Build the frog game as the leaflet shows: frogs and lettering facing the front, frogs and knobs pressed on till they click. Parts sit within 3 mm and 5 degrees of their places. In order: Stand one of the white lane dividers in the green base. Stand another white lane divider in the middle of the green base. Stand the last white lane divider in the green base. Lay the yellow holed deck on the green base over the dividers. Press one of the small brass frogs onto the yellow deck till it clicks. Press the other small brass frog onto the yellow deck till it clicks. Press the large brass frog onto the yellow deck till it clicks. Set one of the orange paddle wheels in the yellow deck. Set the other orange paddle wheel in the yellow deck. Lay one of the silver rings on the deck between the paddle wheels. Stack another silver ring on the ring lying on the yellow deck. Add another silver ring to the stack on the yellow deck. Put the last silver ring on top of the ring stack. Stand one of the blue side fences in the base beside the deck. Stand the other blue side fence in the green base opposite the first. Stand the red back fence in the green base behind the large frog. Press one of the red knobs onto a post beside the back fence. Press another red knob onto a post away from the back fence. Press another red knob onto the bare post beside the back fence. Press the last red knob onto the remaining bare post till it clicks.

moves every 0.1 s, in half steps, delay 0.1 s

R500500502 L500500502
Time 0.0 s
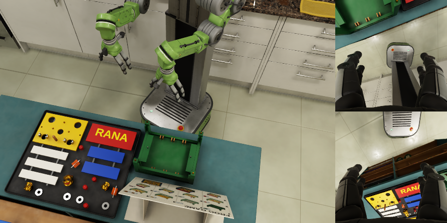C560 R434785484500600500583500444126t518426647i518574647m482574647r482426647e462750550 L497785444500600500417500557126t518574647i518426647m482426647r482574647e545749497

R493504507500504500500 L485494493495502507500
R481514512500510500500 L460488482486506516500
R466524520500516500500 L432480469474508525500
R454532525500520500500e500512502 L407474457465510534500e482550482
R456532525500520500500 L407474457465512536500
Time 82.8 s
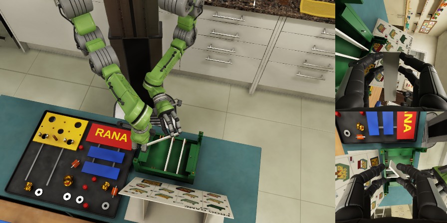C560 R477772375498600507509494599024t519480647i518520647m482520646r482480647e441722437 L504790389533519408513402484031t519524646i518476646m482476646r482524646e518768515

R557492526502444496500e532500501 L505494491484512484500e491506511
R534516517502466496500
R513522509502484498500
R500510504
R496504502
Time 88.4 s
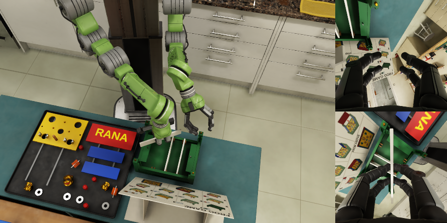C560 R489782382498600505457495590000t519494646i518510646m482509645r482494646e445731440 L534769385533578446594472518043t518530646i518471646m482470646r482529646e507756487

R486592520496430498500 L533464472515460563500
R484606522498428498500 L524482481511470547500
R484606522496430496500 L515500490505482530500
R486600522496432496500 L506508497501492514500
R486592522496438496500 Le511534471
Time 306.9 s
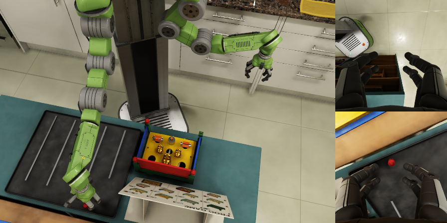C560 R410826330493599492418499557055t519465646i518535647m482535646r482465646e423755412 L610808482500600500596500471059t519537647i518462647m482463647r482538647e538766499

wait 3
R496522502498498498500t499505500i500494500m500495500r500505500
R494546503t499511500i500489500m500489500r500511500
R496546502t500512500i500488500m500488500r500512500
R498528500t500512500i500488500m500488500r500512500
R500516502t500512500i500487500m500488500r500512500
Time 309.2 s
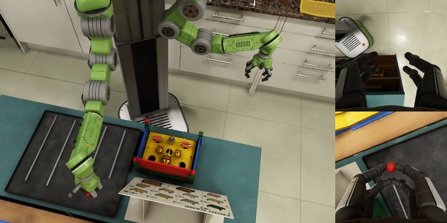C560 R423806338494599489414501551013t518486646i518515646m482506643r482494643e429753423 L610808482500600500596500471059t519537647i518462647m482463647r482538647e538766499

R607464567502484500500e540488552 Le502502500
R610472569502484500500
R612476571502484500500
R612478571502484500500e534508539
R610476569504482500500e533516531 Le498494500
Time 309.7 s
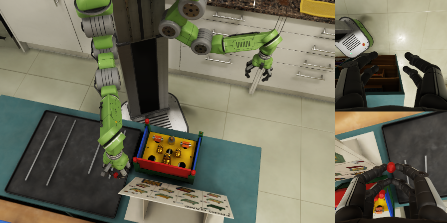C560 R452797355495599488408500538013t518486646i518515646m482506643r482494643e439752437 L611808482500600500596500471059t519537647i518462647m482463647r482538647e538766499

R610476569504482498500
R611476567502484498500
R610478569502484500500e536500522
R610476571502484500500e538498518
R610474569502484498500e540492514
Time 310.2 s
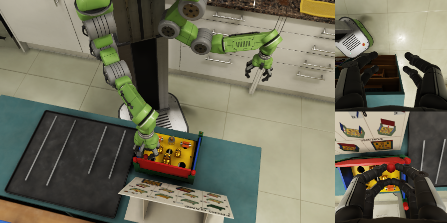C560 R482791373497599489403500523013t518486646i518515646m482506643r482494643e448753444 L611809482500600500596500471059t519537647i518462647m482463647r482538647e538765499

R609474567502484498500
R608476569502484500500
R608476569500484500500
R607478567500484498500
R607488567500484498500
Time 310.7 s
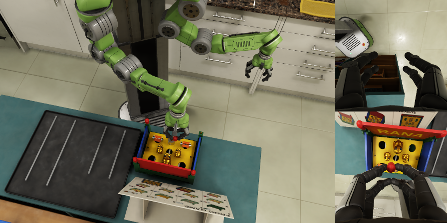C560 R512784391498599489400499509013t518486646i518515646m482506643r482494643e461749447 L611808482500600500596500471059t519537647i518462647m482463647r482538647e538765499

R603506566502484498500
R584544554502486498500
R558576538500490498500
R528580521
R507564507e497534506
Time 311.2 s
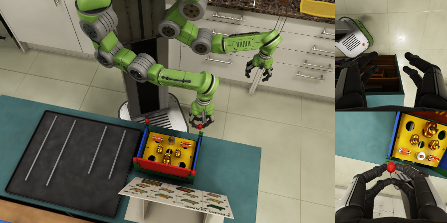C560 R535794405499599489400499497013t518486646i518515646m482506643r482494643e471755449 L611809482500600500596500471059t519537647i518462647m482463647r482538647e538765499

R498540500
R496516500
R498506500
hold
hold
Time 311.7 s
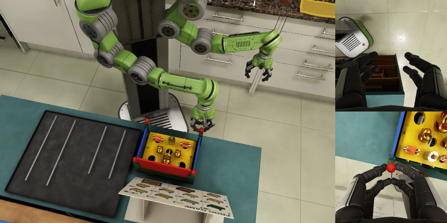C560 R535802405500599489400500497013t518486646i518515646m482506643r482494643e470758450 L611808482500600500596500471059t519537647i518462647m482463647r482538647e538765499

R496500500
hold
hold
hold
R498498502
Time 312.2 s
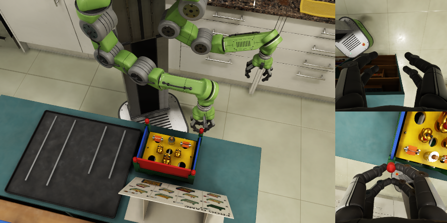C560 R535802405500599489400500497013t518486646i518515646m482506643r482494643e470758450 L611808482500600500596500471059t519537647i518462647m482463647r482538647e538765499

hold
R496498502
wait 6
R498502498500500498500t500524487i500466481m500478486r500522486
R500506496498500496500t500532480i500457470m500468476r500532476
R500510498i500456470m500468476r500533476
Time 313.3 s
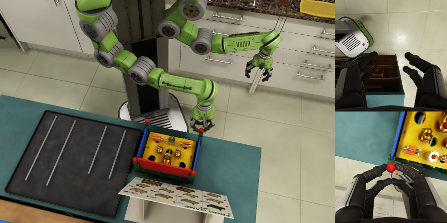C560 R535803405501599489400501497013t518486646i518515646m482505642r482495642e469759450 L611808482500600500596500471059t519537647i518462647m482463647r482538647e538765499

R498514500t500533480i500454468m500466475r500534475
R496520502t500533479i500453466m500465473r500535473
R494522501t500534479i500452465
R494522503
R492526503
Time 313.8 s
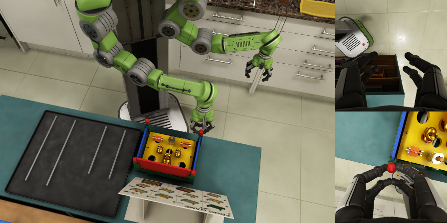C560 R535806404502599487400502497012t518487645i518515646m482505642r482496642e469761451 L611808482500600500596500471059t519537647i518462647m482463647r482538647e538765499

R492526503
R492526503504500502500t500534478i500452465m500464472r500536472
hold
hold
R494514503t500535478i500452464m500464471r500536471
R494504503
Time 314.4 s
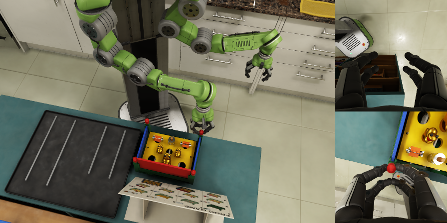C560 R535806404503599486400502497012t518487645i518515645m482505642r482496642e469761451 L611808482500600500596500471059t519537647i518462647m482463647r482538647e538765499

R496498502
R496492502
R496492502
hold
hold
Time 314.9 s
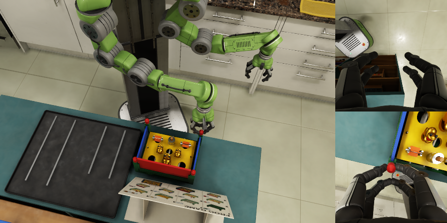C560 R535806404502599488400501497012t518487645i518514646m482505642r482496642e469760450 L611809482500600500596500471059t519537647i518462647m482463647r482538647e538765499

R498496500t500519491i500472486m500479488r500520488
R498498500t500501500i500499500m500499500r500501500
Rt500499500i500501500m500501500r500499500
R498498500t500499500m500501500r500499500
R498496500t500499499i500501499m500501499r500499499
R496488500t500498499i500501499m500502499r500499499
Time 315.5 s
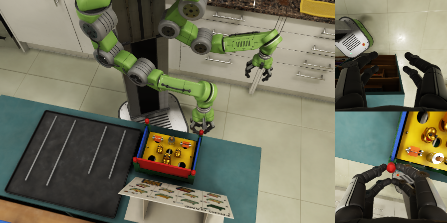C560 R535806404502599488400501497017t518484646i518517646m482507643r482493643e469760450 L611808482500600500596500471059t519537647i518462647m482463647r482538647e538765499

R492468497t500491500i500508500m500512502r500488502
R479448490500504498500t500485500i500514500m500520503r500480503
R447446469498514496500t500482501i500518501m500525504r500475504
R412458447493524495500t500486500i500514500m500521502r500479502
R393470433491528493500i500509500
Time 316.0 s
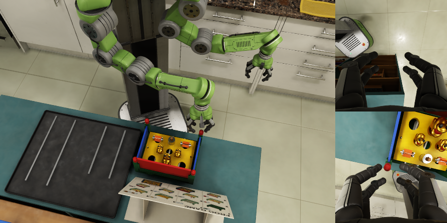C560 R528795399503599486400504504049t518467646i518532646m482528646r482472646e463758449 L611809482500600500596500471059t519537647i518462647m482463647r482538647e538765499

R388478429491530491500t500497500r500493500
R388480427491532493500
R388482427491532493500
R388482427491530493500
R388480427491530493500
